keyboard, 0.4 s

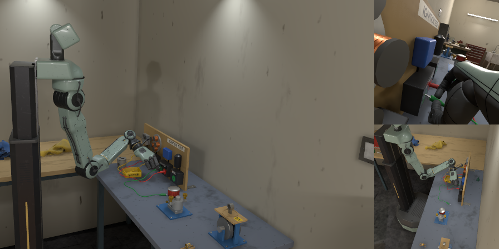R -127 776 1960, 48 88 -3, 44 -27 -86, 0, tips 22 42 129, 24 66 132, 8 54 76, -13 52 67. Base. Camera 830, 2 24 97, 100 -7 0

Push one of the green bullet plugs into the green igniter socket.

> r3 thumb 0 -3 2 index 0 3 2
